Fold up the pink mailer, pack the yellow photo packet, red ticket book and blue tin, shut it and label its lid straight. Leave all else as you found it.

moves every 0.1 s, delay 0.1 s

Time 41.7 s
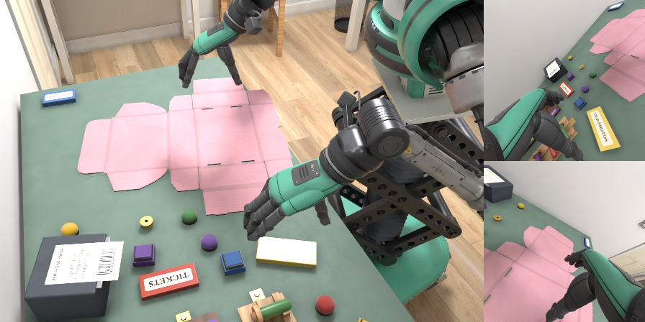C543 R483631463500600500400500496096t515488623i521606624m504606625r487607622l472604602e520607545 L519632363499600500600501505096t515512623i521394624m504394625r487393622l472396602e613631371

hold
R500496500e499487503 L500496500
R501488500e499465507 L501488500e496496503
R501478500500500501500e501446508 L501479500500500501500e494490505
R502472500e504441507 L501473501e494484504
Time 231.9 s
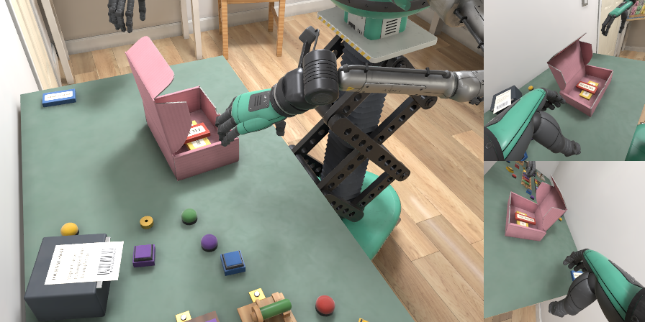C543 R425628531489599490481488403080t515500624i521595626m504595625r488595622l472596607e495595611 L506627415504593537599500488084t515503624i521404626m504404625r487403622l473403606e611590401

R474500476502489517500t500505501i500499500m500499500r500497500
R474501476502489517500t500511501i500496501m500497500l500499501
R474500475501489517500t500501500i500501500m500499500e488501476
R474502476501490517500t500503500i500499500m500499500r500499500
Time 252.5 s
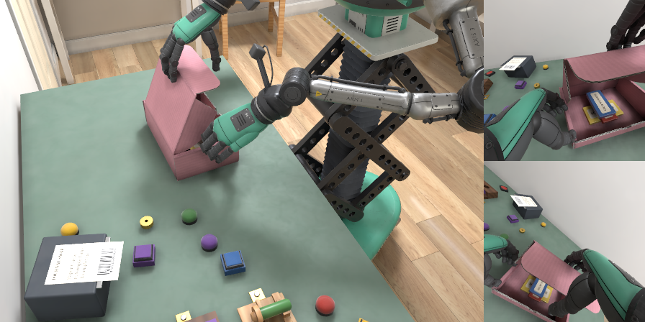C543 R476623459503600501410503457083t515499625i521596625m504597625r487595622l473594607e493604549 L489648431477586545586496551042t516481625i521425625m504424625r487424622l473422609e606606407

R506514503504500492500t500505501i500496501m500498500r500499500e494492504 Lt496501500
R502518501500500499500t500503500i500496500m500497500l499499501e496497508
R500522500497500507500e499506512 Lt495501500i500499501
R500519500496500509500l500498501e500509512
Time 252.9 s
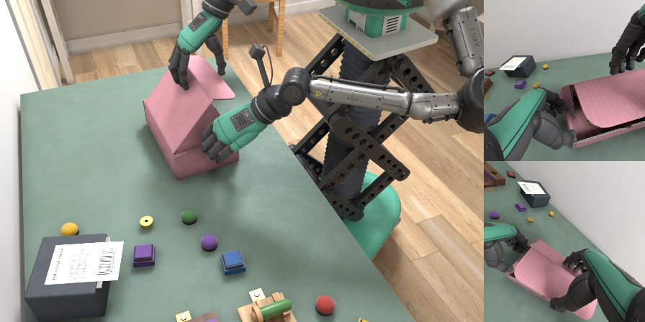C543 R478628460509599504410510457071t515506625i521592626m504594625r487592622l472592608e491602551 L489648431477586545586496551042t516481625i521425625m504424625r487424622l473422609e606606408

R500511500497499506500t500503500i500497500m500498500l500498501
Rl500498501
R498502499500500500500t500504500m500498500 Lt495501500
Rt500504500i500497500m500498500l500498500
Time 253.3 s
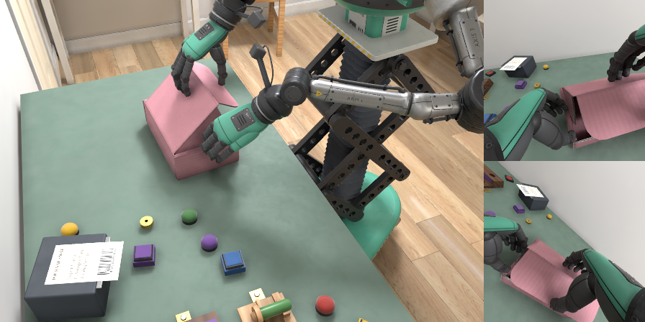C543 R478632460502600501410502456069t515506625i521590625m504592625r487592622l472590609e491604553 L489648431477586545586496551042t515482625i521425626m504424625r487424622l473422609e606606407

Lt496500499i500498499
Rt500504499i500497500m500498500l500499500 Lt497500499
R499502500499500503500l500499500
R500504500496500508500t500505500i500496500m500497500l500498500 Li501499500
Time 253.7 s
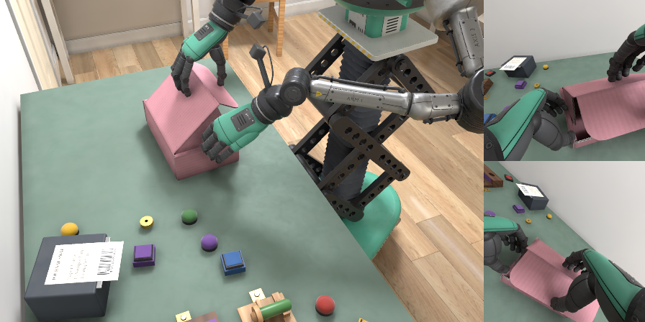C543 R478632460502600501410502457065t515509625i521588625m504590625r487592622l472588609e491604553 L489648431477586545586496551043t514482624i521425625m504424625r487424622l473422609e606606407

R500505501494500512500t500506500i500495500m500496500l500496500 L500506501t499499500
R500505501493500513500i500495500m500496500 Lt501495500i500501500m500501500
R500504500494500513500t500505500i500495500m500496500l500497500 Lt501490499i499504500m500502500
R499504500494500512500t500505500i500494500m500496500l500498500 Lt501489499
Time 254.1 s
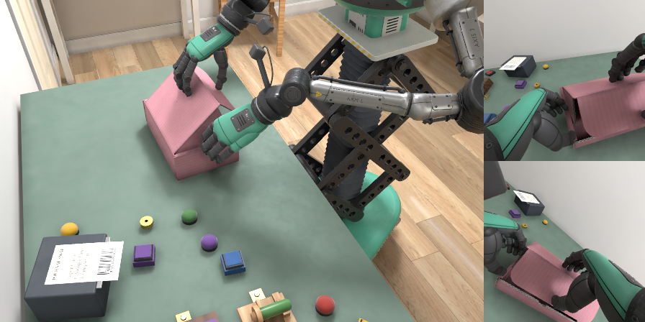C543 R478634460486599493411484457059t515512625i521585625m504586625r487593622l473583609e492606557 L489648431477586545586496551043t515482624i521425625m504425625r487424622l473422609e606606407

R499504499494500512500t500505500l500498500 Li499505500m500502500
R499504499494500513500t500505500i500495500m500497500l500498500 Lt500497500i500503500
R499504500493500514500t500506500m500497500l500497500 Lt500502500i500501500m499500500
R499504500493500514500t500506499i500496500m500497500l500497500 Lt500504501m500499500
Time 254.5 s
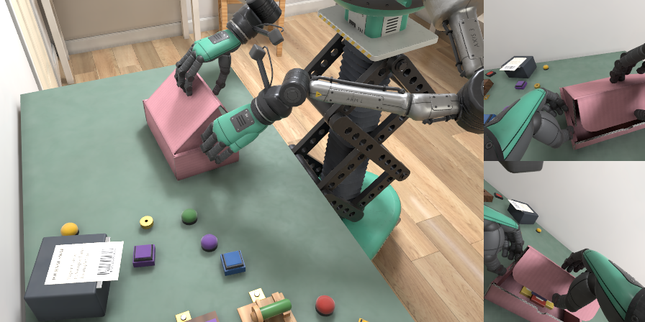C543 R478635460469594486415466459051t515515625i521581625m504582625r487593622l473581609e492609560 L489648431476586545586497551032t516473623i521427625m504427625r487424622l473422609e606607408

R498505500492500515500i500495500m500497500l500497500e501503505 Lt500505501i499500500
R499505499492500516500t500505499i500495499m500497499l500497500 Li500499500m500499500
R499505500492500516500i500495500m500497500l500497500 Lt499506501
R500506500492500516500t500504500i500496500m500497500l500497500
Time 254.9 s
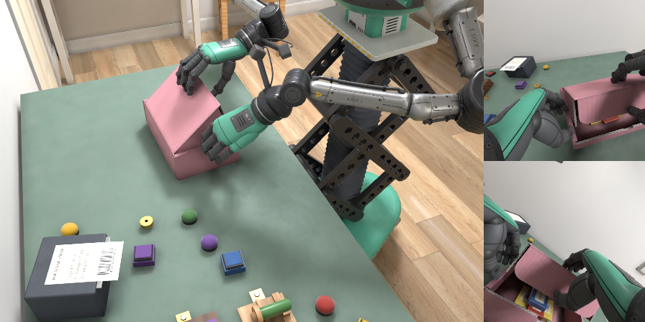C543 R477637460451584477424446464043t515520624i521577625m504578625r487593622l473577609e493610562 L489648431476586545586497551032t516473623i521427625m504426625r487424622l473422609e606607408

R501510501492500516500i499496500
R504515502493500515500t501504500i499495500m500498500l500498500 Lt499507501
R506516503495500510500m500498500l500498500
R506513503499500502500t501504500i500495499m500497500l500498500
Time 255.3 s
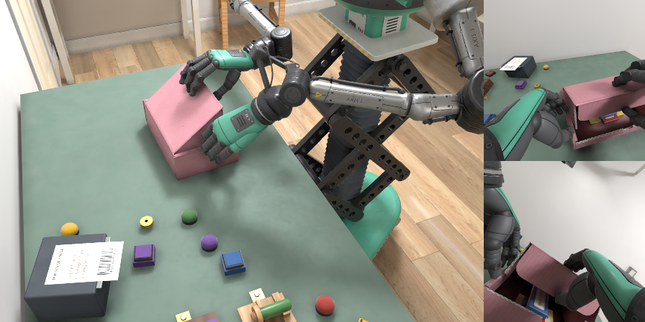C543 R478640460435570469437428470038t515522624i521575626m504576625r487593622l473574609e496614562 L489648431476586545586497551033t516474623i521426625m504426625r487424622l473422609e606607408

R504509502503500493500l500498500e500500501
R503505502506500487500e498496501 Li500499501
R502502501508500484500t500503500i500498500m500499500
R501502501508500483500t500501500i500501501m500501500l500501500 Lm500499500
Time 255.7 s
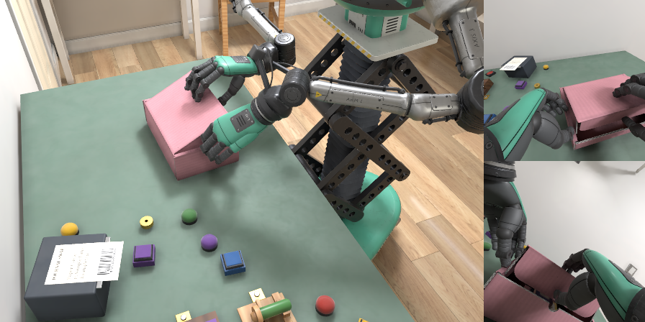C543 R480644461443577473430437467039t515521624i521575625m504575626r487593622l473572609e495613563 L489648431476586545586497551035t516476623i521427625m504426625r487424622l473422609e606606408

R501501501508500483500t500500499m500501500r500501500l500502500
R500501501508500483500t500500499i500501500m500501500l500503500
R500501500507500487500r500499500
R500501500504500493500r500498500
